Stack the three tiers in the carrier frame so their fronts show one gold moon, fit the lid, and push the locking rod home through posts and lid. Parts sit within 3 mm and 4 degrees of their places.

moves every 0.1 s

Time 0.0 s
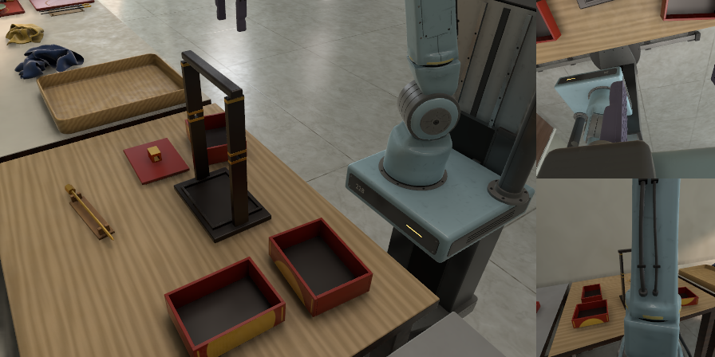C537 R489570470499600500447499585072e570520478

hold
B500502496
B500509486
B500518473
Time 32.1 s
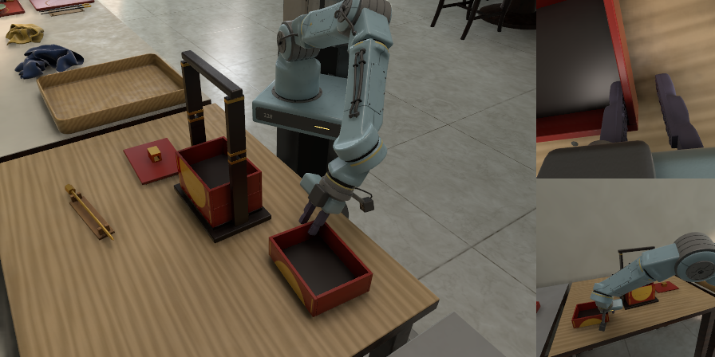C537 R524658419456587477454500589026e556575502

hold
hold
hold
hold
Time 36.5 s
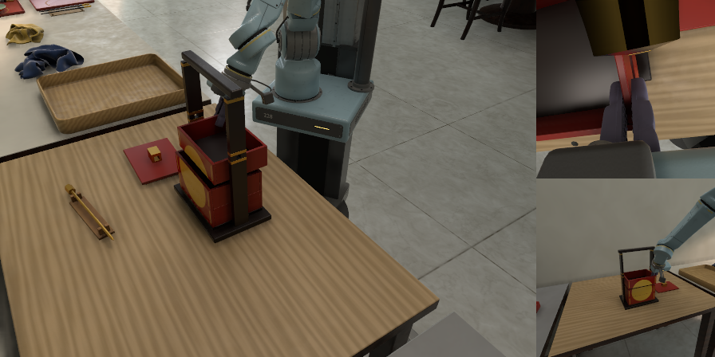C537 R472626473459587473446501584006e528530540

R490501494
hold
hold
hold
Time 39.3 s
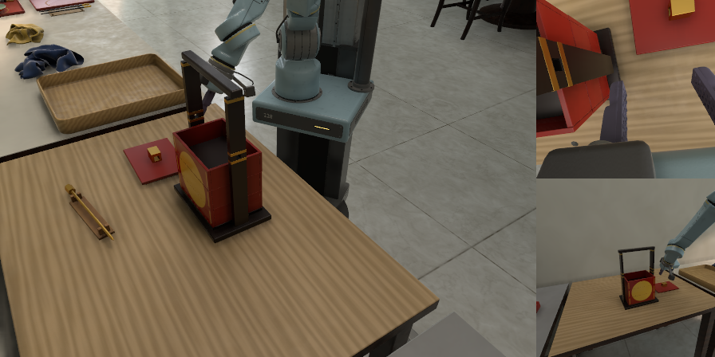C537 R460627486453583471448501585056e525527545

R466537508497501504500
R467538506497501505500
R467537506498502505500
R468534506498502504500
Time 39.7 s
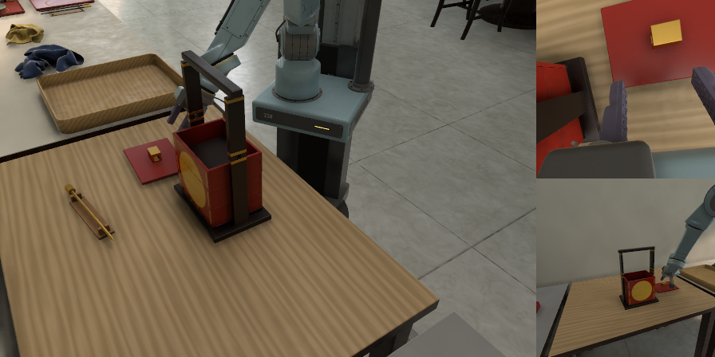C537 R445643489447579469450500586056e520538528

R469530505498501503500
R476523503498501503500
R485516500e493518482
R493508499
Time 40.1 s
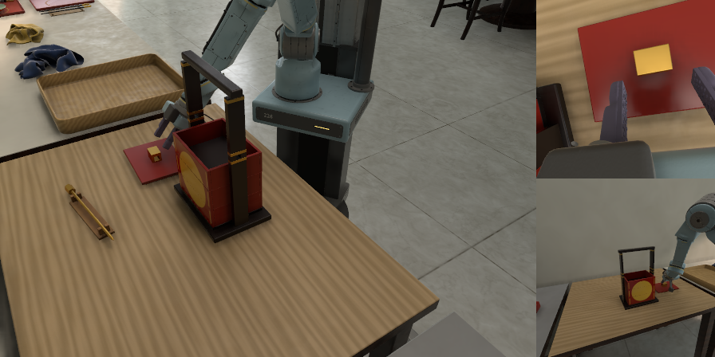C537 R436652489444576468451501587056e513548517

hold
hold
hold
R495506499
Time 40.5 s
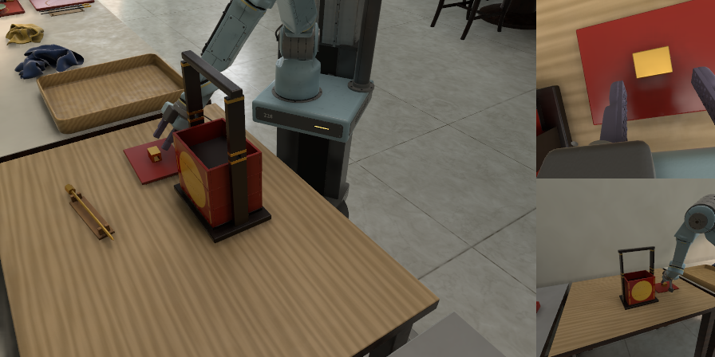C537 R436652489444576468451501587056e513549517

R490512498
R487516496
R488514497
R489513497
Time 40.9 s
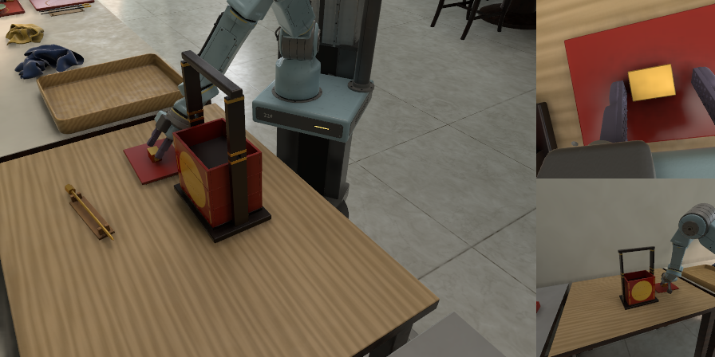C537 R431658488444576468451501587056e508554513

R491511499
R496506499
hold
hold
hold
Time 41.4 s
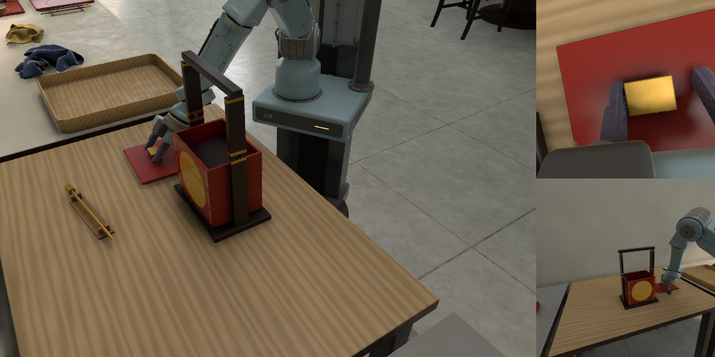C537 R429661487444576468451501587056e505557511

R500500500500500500460
R500500500500500500460
R500500500500500500460
R500500500500500500460
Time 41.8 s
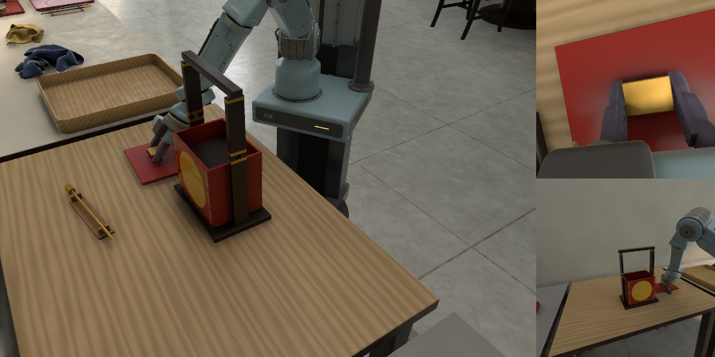C537 R429661488444576468451501587036e505557511

R500500500500500500490
R500500500500500500490
R500494500500500500490
R500485500
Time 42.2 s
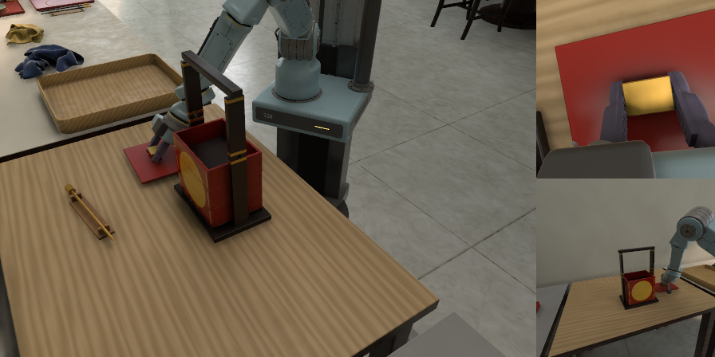C537 R429659487444576468451501587036e506556512

R500479500
R500479500
R500485500
hold
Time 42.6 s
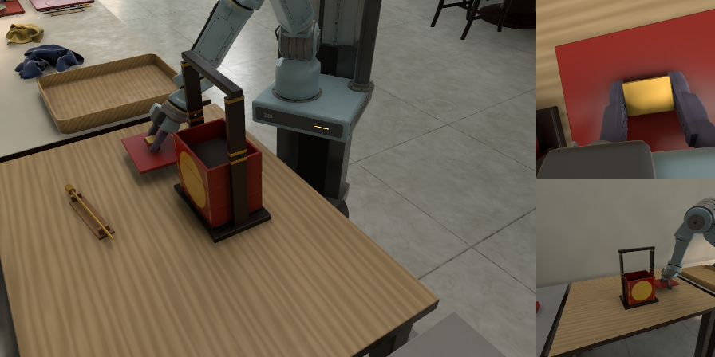C537 R429652488444576468451501587036e506550517

hold
hold
R507491505
R515483510
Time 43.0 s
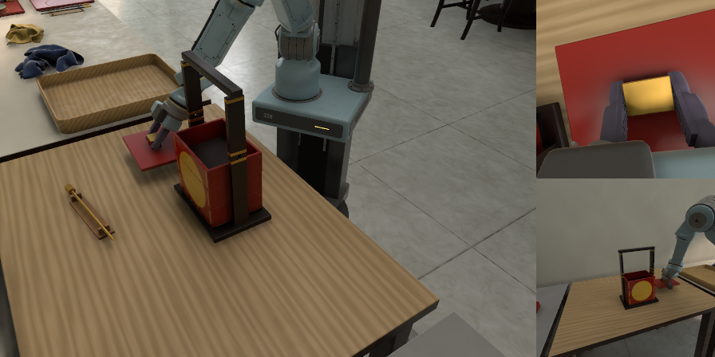C537 R431649489444576468451501587036e507548519

R524475516500499501500
R530472519
R535469521
R536469520
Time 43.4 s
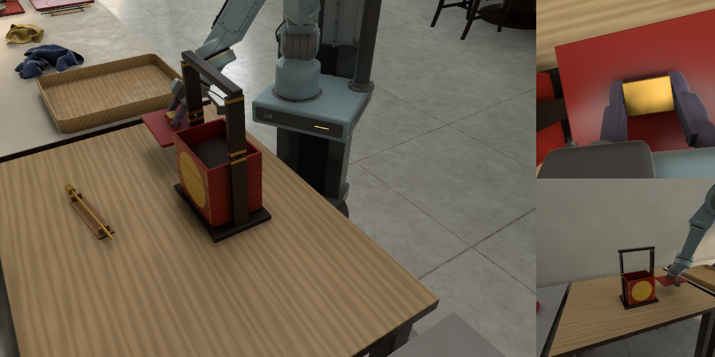C537 R444637497444576467450500587036e519537529

R533471516
R530473512501499500500
R527475509
R525478506
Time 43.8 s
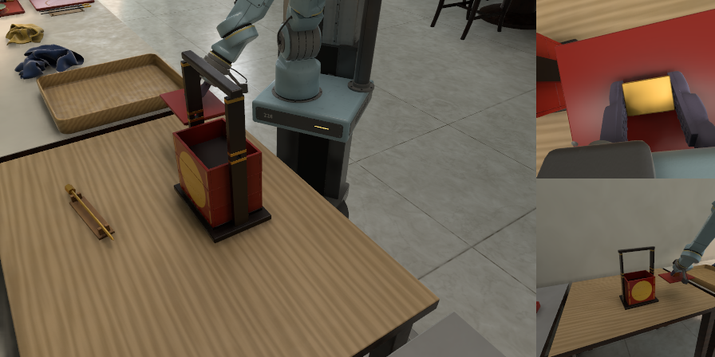C537 R457626503444576467449500586036e533528544

R523480503
R523480502
R523479498
R525480493
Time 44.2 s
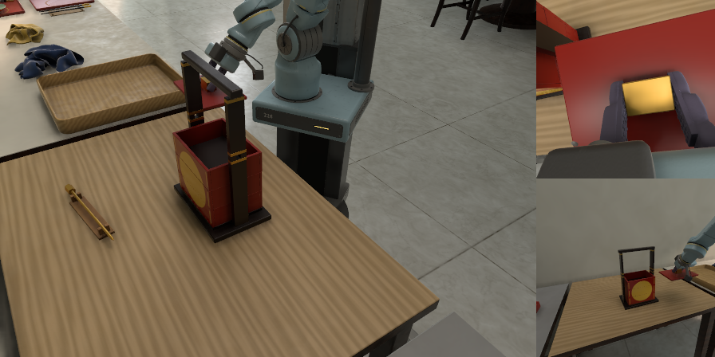C537 R467618502444576467449500586036e543524555

R525480490500499501500
R529480482
R532482472499499500500
R533487463
